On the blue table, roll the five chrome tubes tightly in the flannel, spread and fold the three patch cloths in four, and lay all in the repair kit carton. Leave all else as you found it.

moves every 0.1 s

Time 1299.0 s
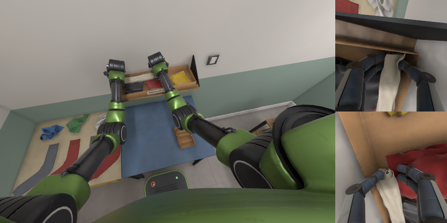C559 R475658418496598519517519403028t500476646i512521647m488521646e517630314 L415659402482597515467479592026t500522645i512479646m488479647e436631294

hold
hold
L500499498
hold
R501498498 L500498498
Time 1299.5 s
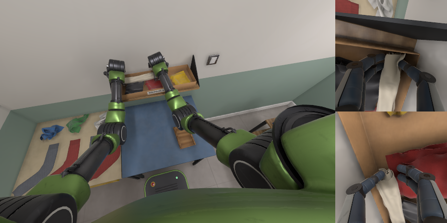C559 R475658418496598519517519403027t500477645i512521647m488521646e517630314 L414658402482597515467479592026t500522645i512479646m488479647e436632294

R502496498 L500496498
R503493499 L500493498
R504491500 L500491498
R505489500 L500489498
R506488499 L500488498
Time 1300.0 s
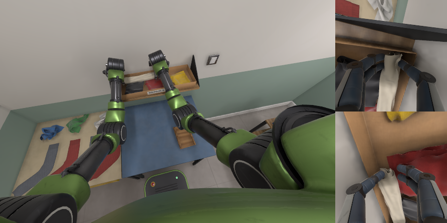C559 R476656418496598519517519403027t500477645i512521647m488521646e517630315 L414656402482597515467480592026t500522645i512479646m488479647e436631294

R507486498 L500485498
R507484498 L500484497
R506482497 L500482495
R505480495 L501481494
R503480493 L501479492
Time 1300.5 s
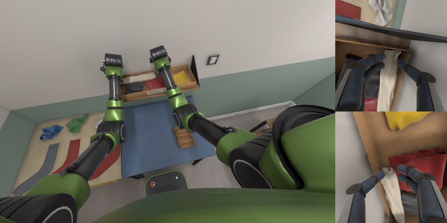C559 R479648417496598519517519403027t500477645i512521647m488521646e518629316 L414648401482597516467479592026t500522645i512479646m488479647e435630295

R502479491 L502479491
R502480490 L503480490
R503482489 L503482488
R503486489 L503486489
R503489489 L502489490
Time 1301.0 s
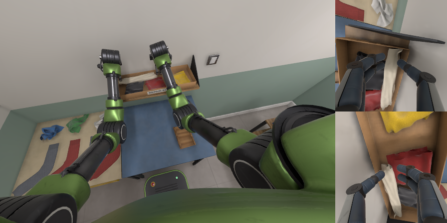C559 R480641413496598519517519403027t500477645i512521647m488521646e518629315 L415641397482597516467479592026t500522645i512479646m488479647e436630295

R502493492 L502493492
R501496495
hold
hold
hold
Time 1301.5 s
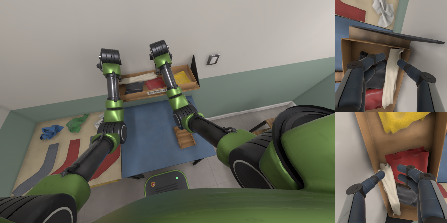C559 R480640412496598519517519403027t500477645i512521647m488521646e518630315 L416640395482597515467479592026t500522645i512479646m488479647e436631294

hold
hold
hold
hold
hold
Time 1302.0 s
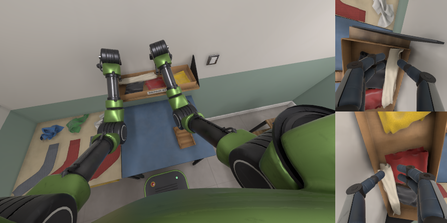C559 R480640412496598519517519403027t500477645i512521647m488521646e518630315 L416640395482597515467479592026t500522645i512479646m488479647e436631295

R502498494t500494500i500507500m500506500 L501498494t500506500i500494500m500494500
R504497489t500486500i500515500m500515500 L502496489501500499500t500515500i500486500m500486500
R507495481500501500500t500478500i500522500m500522500 L503495481501499499500t500522500i500478500m500478500
R510493475t500474500i500526500m500527500 L504494475501498498500t500526500i500474500m500473500
R512493470500502500500t500472500i500528500m500528500 L505494470500498498500t500527500i500472500m500472500
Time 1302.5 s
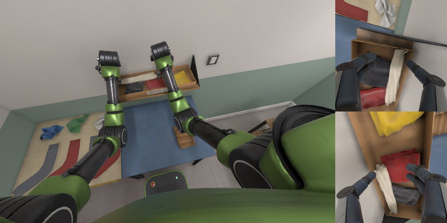C559 R483638405496598519516519403075t500453646i512545647m488545647e519633312 L417638389484597516465479591074t500547646i512455647m488455647e436634291

R514494468t500472500i500527500m500529500 L505494467500498498500t500528500i500473500m500471500
R515495467t500482500m500518500 L505495466500498498500t500518500m500481499
R515496467499501501500t500489499i500512499m500512499 L504496465501498497500t500512499i500487499m500488499
R516497467499502501500 L504497465501498497500
R516498467 L504497465500498497500
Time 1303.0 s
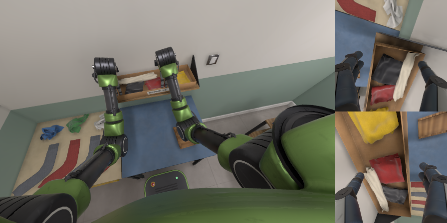C559 R489637392495598519514519403123t500429645i512569647m488570647e522640305 L418637375487598517462479590123t500571645i512430647m488430647e436641284

R517498467500502500500 L504498465500498497500
R517499467500502500500t500499500 L504499465500498497500
R517500467500503500500 L503501465500498498500
R518502468499503500500 L503502465500498498500
R519504469499503500500 L503504465500498498500
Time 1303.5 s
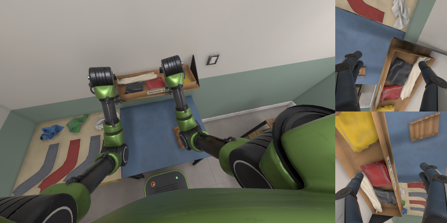C559 R497637378495598519510520402125t500428645i512570647m488570646e526647296 L420637360490598518459480589124t500571645i512430647m488430647e437647275

R520505470499503500500 L503505466500498497500
R520507470499503500500 L502507466500498497500
R520508471499503500500 L501508466
R520510471500503500500 L501510466500498498500
R520512471500503501500 L501511467500498498500
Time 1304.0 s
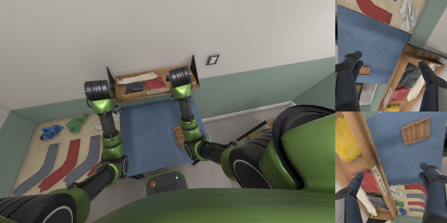C559 R505641365496598519506519402125t500428645i512570647m488570646e532653286 L421641346493598518455481587124t500571645i512430647m488430647e437653263

R520514472500504501500 L501513468500498497500
R520515473499504501500 L501515469
R519517474499503500500 L502517470500499498500
R517519475498502500500 L502520471
R516522477498502499500 L501522473499499499500
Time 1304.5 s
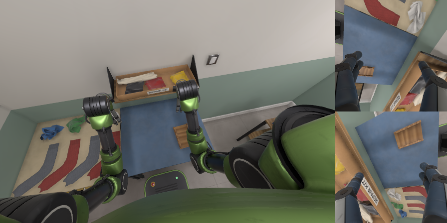C559 R513648355495598518501518402125t500428645i512570647m488570646e539658273 L421648333496598518453482587124t500571645i512430647m488430647e438658249

R514524479 L501525476498499499500
R513527480498502500500 L501527478
R512529482 L501529480
R511530483499501500500 L501530481499500500500
R510531485499501500500 L501531482498500500500
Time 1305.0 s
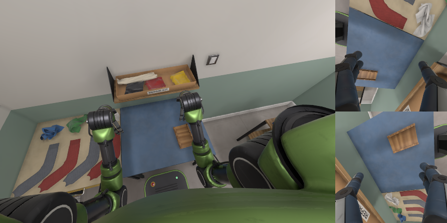C559 R518659348496599516499516401125t500428645i512570647m488570646e545660258 L421659325496599516453484587124t500571645i512430647m488430647e439660233

R509532486499501500500 L500531483
R509532487499501500500 L500532485499499500500
R508531488499501499500 L500531487499499499500
R507529490499501500500 L501529489
R505523492499501500500 L501524491
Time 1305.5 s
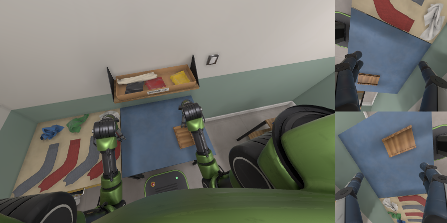C559 R525671344497599514497514401125t500428645i512570647m488570646e553656247 L425671321497599514452486587124t500571645i512430647m488430647e443656222

R504517494 L500518493
R502510497 L500510496
hold
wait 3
R500499498
hold
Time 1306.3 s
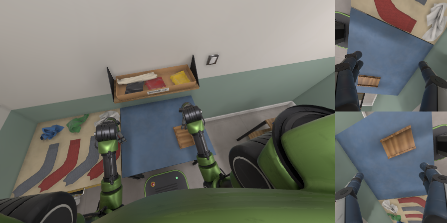C559 R526674343497599514496514401125t500428645i512570647m488570646e554656243 L425674320497599514452486587124t500571645i512430647m488430647e444656218

R499499498
hold
hold
hold
hold
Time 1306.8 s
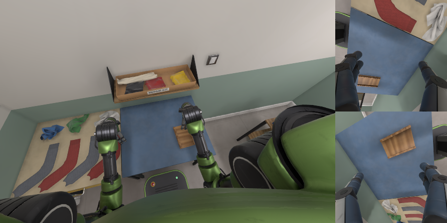C559 R526674343497599514496514401125t500428645i512570647m488570646e554656243 L425674320497599514452486587124t500571645i512430647m488430647e444656218

hold
hold
hold
hold
hold
